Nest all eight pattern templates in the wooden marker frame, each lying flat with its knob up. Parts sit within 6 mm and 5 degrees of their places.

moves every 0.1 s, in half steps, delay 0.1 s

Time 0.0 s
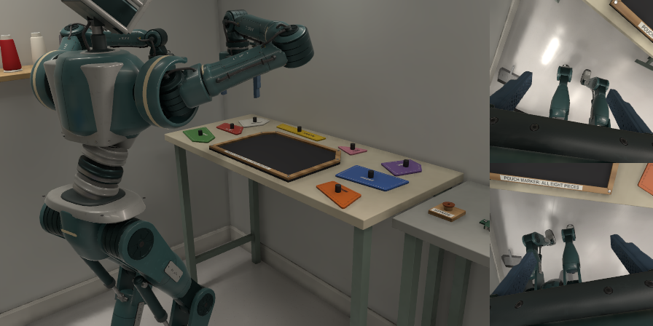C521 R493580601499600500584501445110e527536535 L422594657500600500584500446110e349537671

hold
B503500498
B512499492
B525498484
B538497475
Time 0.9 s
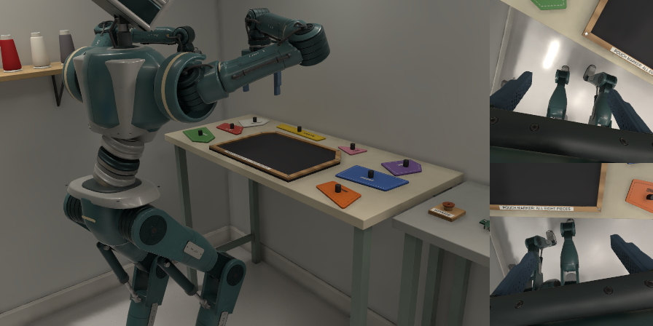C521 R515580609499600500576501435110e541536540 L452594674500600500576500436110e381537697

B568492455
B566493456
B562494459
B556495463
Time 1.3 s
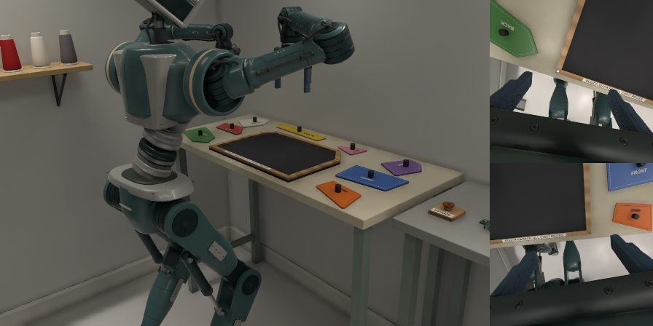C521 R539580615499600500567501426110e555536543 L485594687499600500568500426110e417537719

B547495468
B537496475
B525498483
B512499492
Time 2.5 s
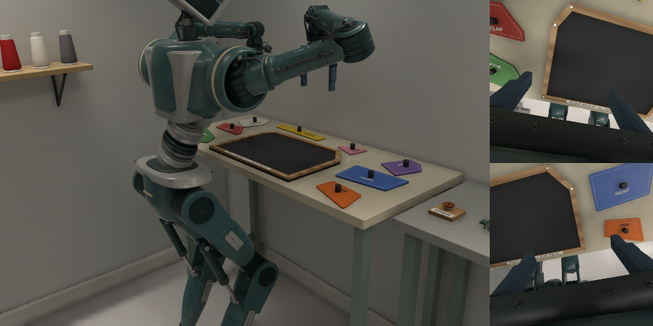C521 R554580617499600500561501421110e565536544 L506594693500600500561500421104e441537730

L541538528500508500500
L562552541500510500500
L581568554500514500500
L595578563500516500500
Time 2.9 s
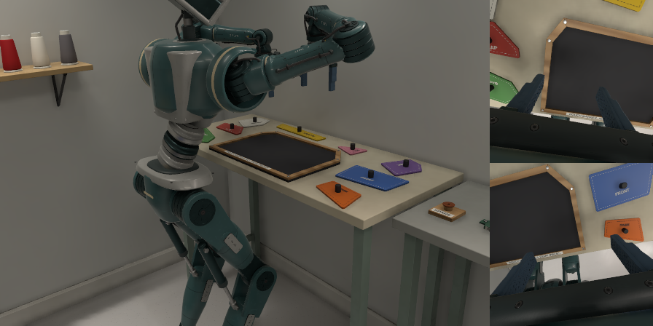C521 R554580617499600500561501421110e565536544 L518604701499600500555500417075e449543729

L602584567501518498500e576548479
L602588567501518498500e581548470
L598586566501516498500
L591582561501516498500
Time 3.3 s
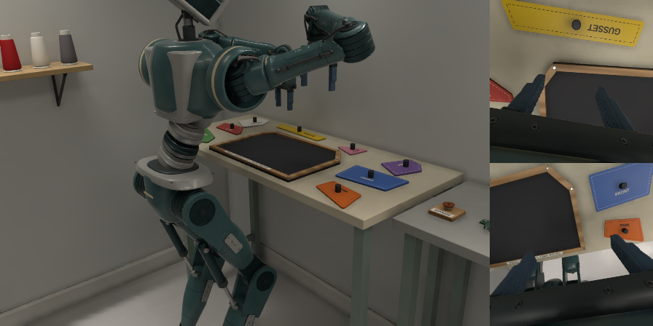C521 R554580617499600500561500421110e565536544 L539622715499600499545500411075e466554724

L575574548503514499500
L556562535503510499500
L533546521
L516530509501502496500
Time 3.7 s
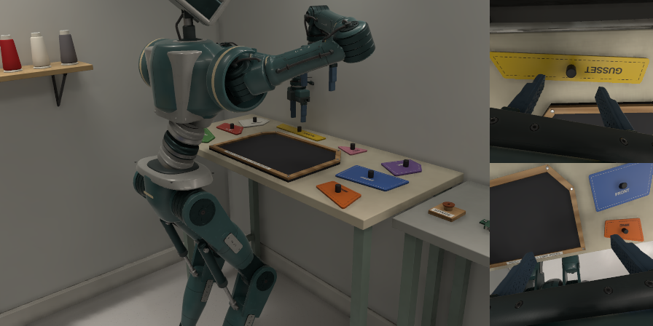C521 R554580617499600500561501421110e565536544 L550635723498600500538501408075e478564714

L505514504
hold
hold
hold
L501514498500500500460
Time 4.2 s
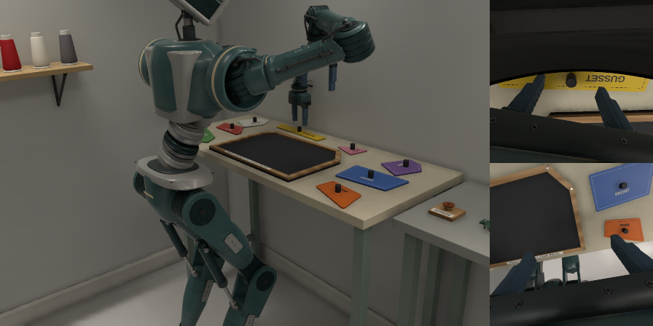C521 R554580617499600500561501421110e565536544 L551637723500600500538500407075e478566714

L501530498500500500460
L500538500500500500460
L499534502500500500460
L500522500500500500460
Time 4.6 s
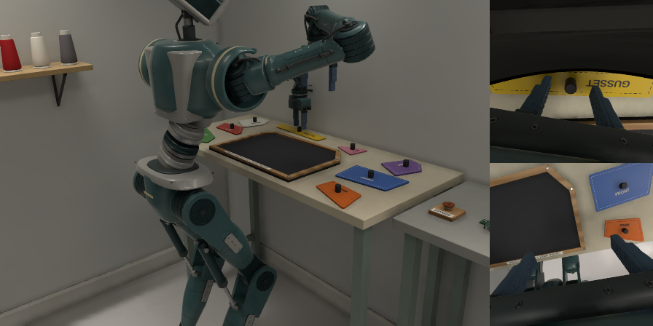C521 R554580617499600500561501421110e565536544 L551644723500600500538500407048e479569713

L500512500500500500463
hold
hold
hold
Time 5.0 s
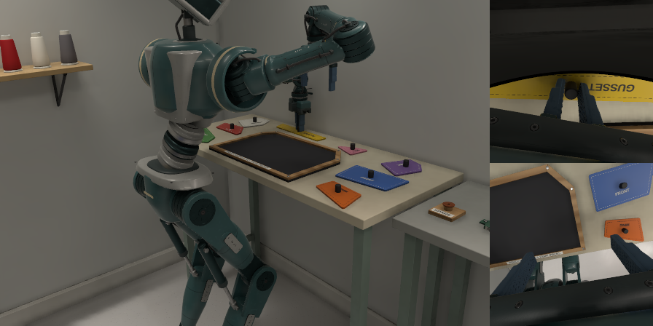C521 R554580617499600500561501421110e565536544 L551645723500600500538500407018e479570713

hold
R506510496500502500465 L501488498
R514522490 L501476498
R530540478500506500500 L499460497500496500500
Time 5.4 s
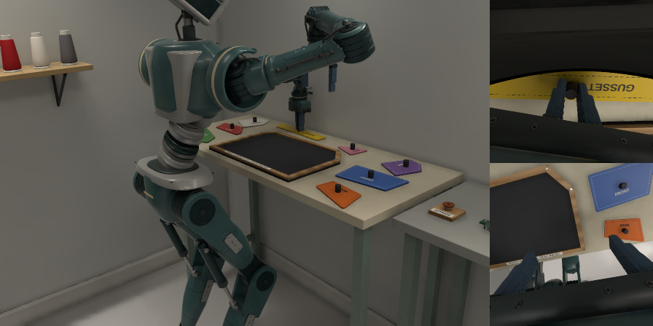C521 R556582616499600500560501420097e565538543 L551643723500600500538500407017e479569713

R543556470500508500500 L494450494500490500500
R557572462500512500500 L485446482500476500500
R566582454500514500500 L474454470500460500500
R571592450500514500500 L461470458500442500500
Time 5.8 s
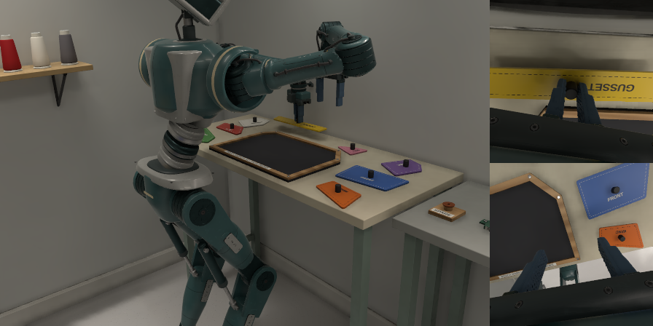C521 R566596608499600500554500416075e564547534 L548633720500600501553501415017e475562718

R573598450500514500500 L452484448498430499500
R572600452500514500500e484534465 L448494441497422501500e466474527
R571600452501514498500e486528472 L447498438497418501500e470474520
R568596453501514498500e491524482 L447500438497416501500
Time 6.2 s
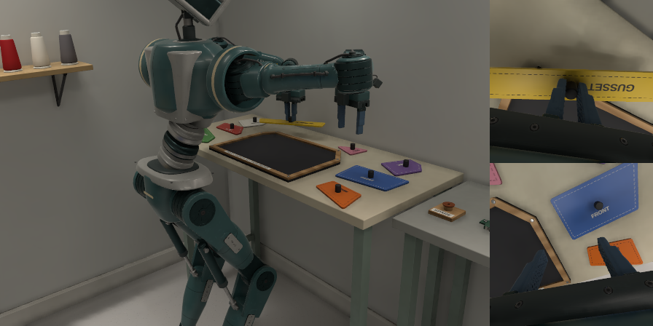C521 R581617598499600500545500411075e561555527 L538631708500600501589500454017e467556723

R562590457500512500500 L447500438498416499500
R551578466500510500500 L447500438500414500500
R537564476501508498500 L447500438499416502500
R521546486 L446500440497416501500
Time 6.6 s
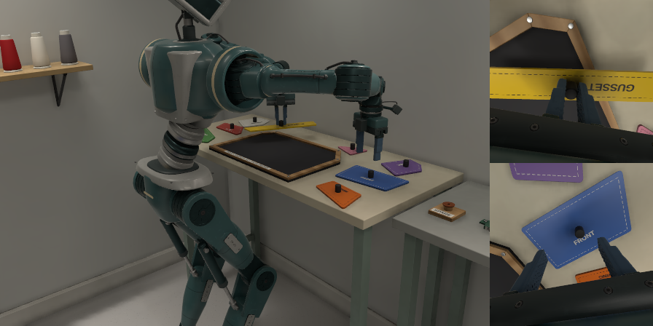C521 R592634590499600500538500408075e561559526 L527631695500600501599500512017e462553726

R510530495 L446500440498416499500
R504514499 L447500438500416500500e493484502
L447500438499416502500e498484499
L447500438499416502500e503488497
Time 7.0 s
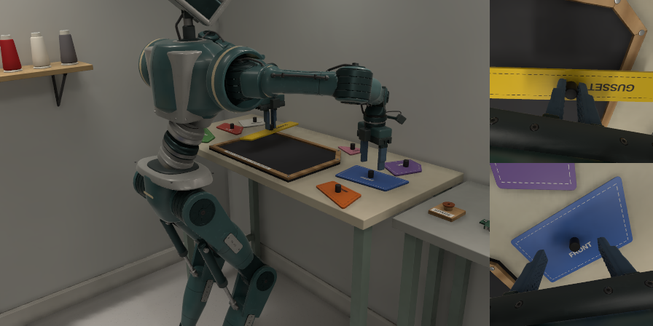C521 R593638589499600500538500407075e561559526 L516631683500600500576500565017e460551726

L447500438499416502500e506492496
L448500439500416500500e508496496
L447500438500416500500e513496492
L447502438498416499500e516498490
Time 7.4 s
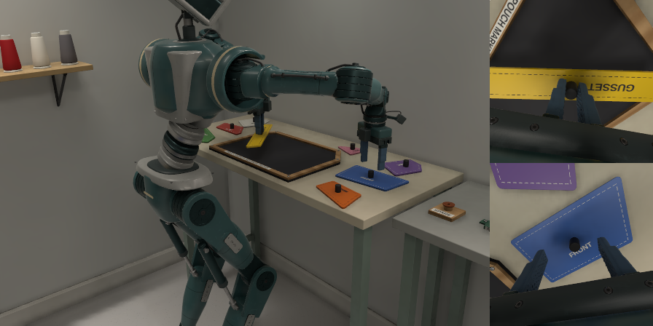C521 R593638589499600500538500407075e561559526 L505631670500600501526499597017e462549725

L447504438497416501500
L451510444499422502500
L457518450499432502500
L468522464500448500500
